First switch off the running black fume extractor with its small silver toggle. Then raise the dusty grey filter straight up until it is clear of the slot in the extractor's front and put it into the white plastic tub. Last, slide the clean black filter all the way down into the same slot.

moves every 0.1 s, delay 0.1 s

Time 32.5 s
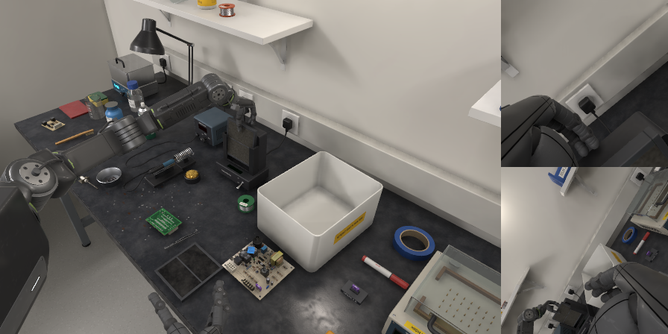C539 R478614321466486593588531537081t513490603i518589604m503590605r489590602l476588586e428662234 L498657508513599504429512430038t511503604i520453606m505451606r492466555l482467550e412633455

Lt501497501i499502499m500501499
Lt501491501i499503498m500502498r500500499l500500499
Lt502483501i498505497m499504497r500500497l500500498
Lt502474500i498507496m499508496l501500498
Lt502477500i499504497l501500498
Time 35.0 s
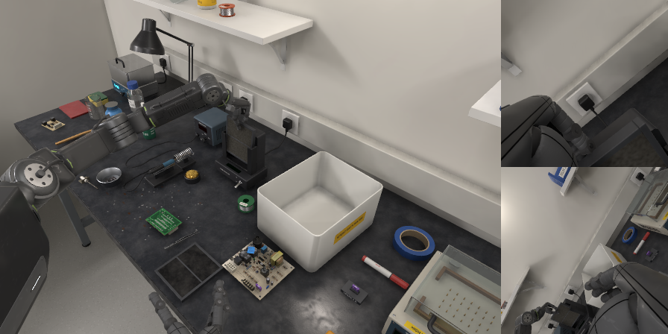C539 R478614321466486593588531537081t513490603i518589604m503590605r489590602l476588586e428662234 L495655505513599504429512430006t511486604i518467602m504468602r491464547l482465543e406632457

L498463496502500497500i497506496m499507495
L498453495503500497500
L498445495
L499451491501505498500
L502465485499512497500
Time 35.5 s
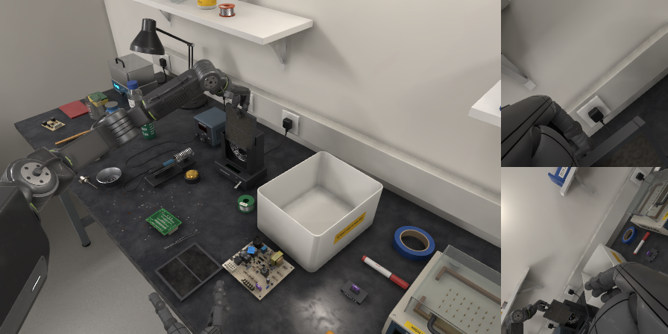C539 R478614321466486593588531537081t513490603i518589604m503590605r489590602l476588586e428662234 L495641504515599506429515431006t512486604i518467602m504468602r491464547l482465543e407629457

L505481476499518496500
L509491468499521495500
L516496460500519495500t501481496i497507496
L524497451501515495500
L531498444501510495500
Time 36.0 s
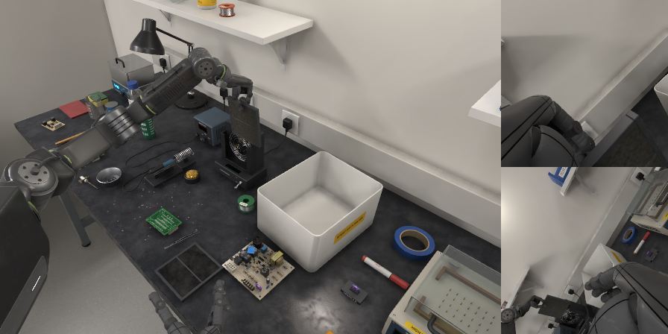C539 R478614321466487593588531537081t513490603i518589604m503590605r489590602l476588586e428662234 L499632493522598501416519450005t513486604i518467602m504469601r491464547l482465543e409629457

L536498441502505496500e521510490
L537497441502502496500e524506489
L538496441503499496500e527503487
L538496442503498496500e533506482
L538496441503497496500e536503480
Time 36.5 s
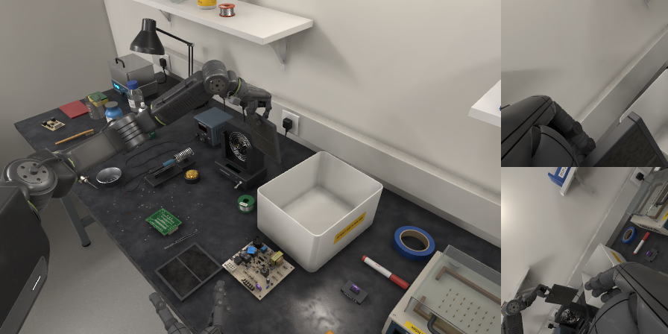C539 R478614321466486593588531537081t513490603i518589604m503590605r489590602l476588586e428662234 L515632469527596503414525455005t513486604i518467602m504469601r491464547l482465543e418632452

L539497441503497496500e538501477
L539496442504496496500t500481496e539499474
L538496444504496496500
L536496446504496497500
L531497453503497497500
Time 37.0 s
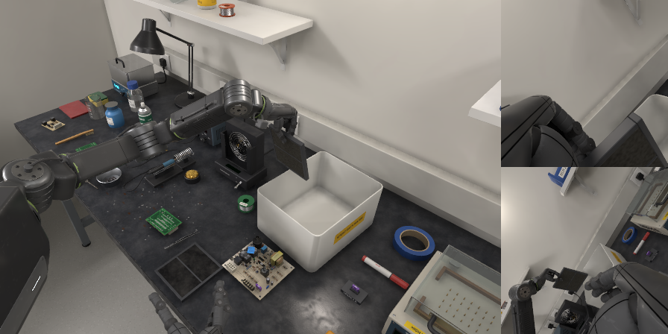C539 R478614321466486593588531537081t513490603i518589604m503590605r489590602l476588586e428662234 L530631449531595508418531452005t512486604i518467602m504469601r491464547l482465543e431632444

L525497461502497497500
L516498474
L508498485
hold
hold
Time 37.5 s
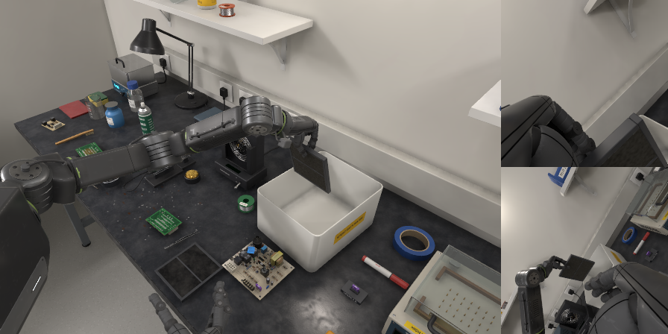C539 R478614321466486593588531537081t513490603i518589604m503590605r489590602l476588586e428662234 L540630434533594512421535450005t512486604i518467602m504469601r491464547l482465543e441632434

hold
hold
Lt499481496
hold
hold
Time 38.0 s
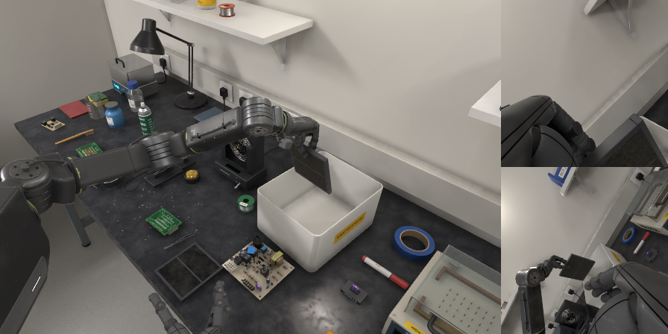C539 R478614321466486593588531537081t513490603i518589604m503590605r489590602l476588586e428662234 L540630434533593512421535450005t511486604i518467602m504469601r491464547l482465543e442632434

L498500500
hold
hold
hold
L498506499499500502500
L497515498498499504500
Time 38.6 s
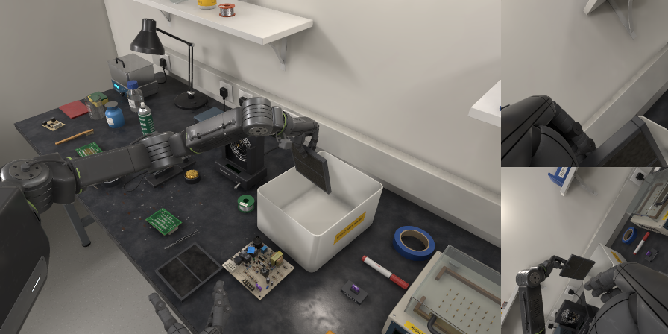C539 R478614321466486593588531537081t513490603i518589604m503590605r489590602l476588586e428662234 L540631434533593512421535450005t511486604i518468601m504469601r491464547l482465543e441632434

L496528497496499507500
L495539495494499509500
L495551494492499512500e498506500
L494560493491498514500e497502502
L493565494490497515500e500503499
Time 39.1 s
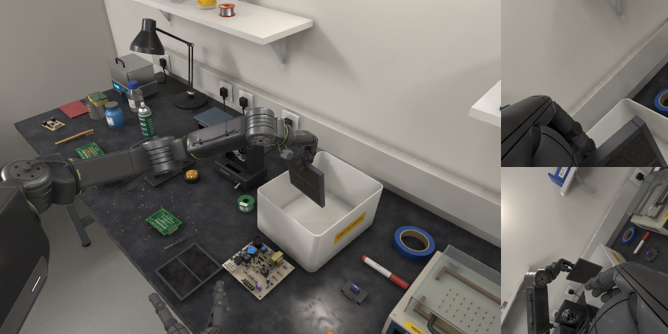C539 R478614321466486593588531537081t513490603i518589604m503590605r489590602l476588586e428662234 L539643432524597507418524447005t511486604i518468601m504469601r491464547l482465543e441635433

L492565494490497515500e503509494
L493559495491498514500
L496551496493499511500
L500540499495499507500
L504531502498499502500
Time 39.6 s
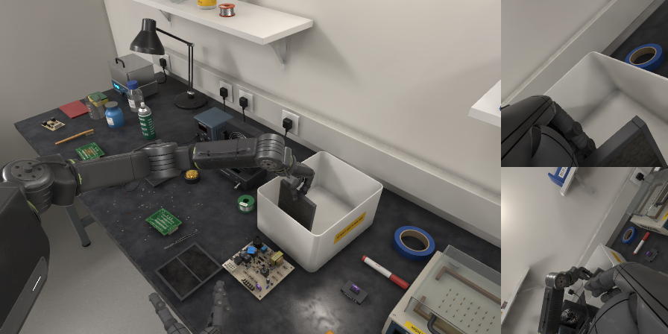C539 R478614321466486593588531537081t513490603i518589604m503590605r489590602l476588586e428662234 L536670430503600494418499443005t511486604i517468601m504469601r491464547l482465543e442640431

L509521506503500496500
L514513510507500490500t501485498i498505498m499505497
L516508512508500488500t500495500i499501499m500502499
L517509512507500489500t500501500i500499500m500499500
L517512512505500493500
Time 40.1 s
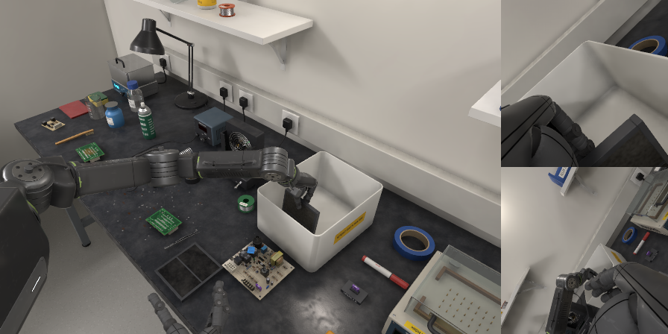C539 R478614321466486593588530537081t513490603i518589604m503590605r489590602l476588586e428662234 L541677433511599499418508443007t511488605i517467602m504468601r491464547l482465543e442642429

L516513511t500501499i501499500m500498499
L514511510t500501499i501498500m500498499
L512511508t501502500i502493501m500492501r500501501l500500501
L510512508t502504500i502478502m501479503l501502502
L509514507t502508500i501469501m501473504r500502505l500501504
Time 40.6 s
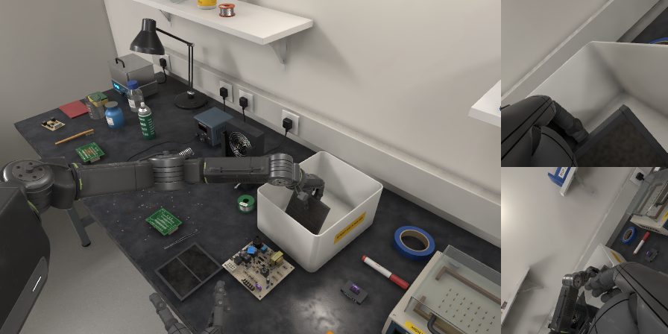C539 R478614321466486593588531537081t513490603i518589604m503590605r489590602l476588586e428662234 L548683438515599501419513443017t511492604i519461603m504462601r491465547l482465543e447641422

L508515506t502508500i500470500m501476503r500501504l500501503
L507514505t500503500i499484500m500484501
L504510503t500498500i500495501r500499503l501501504
Lt500495500m500496500
Lt500495500r500500503
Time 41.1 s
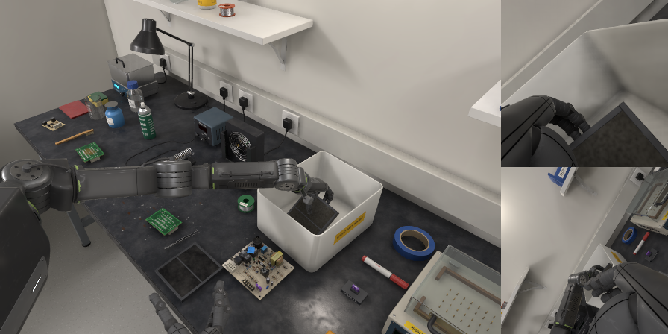C539 R478614321466486593588531537081t513490603i518589604m503590605r489590602l476588586e428662234 L552688440515599502419513443052t513497604i520431604m505433605r492465552l482467548e452639414

L497499500t500495501
Lt500495500
Lt500496500r500501501
hold
R499498499 L497497499
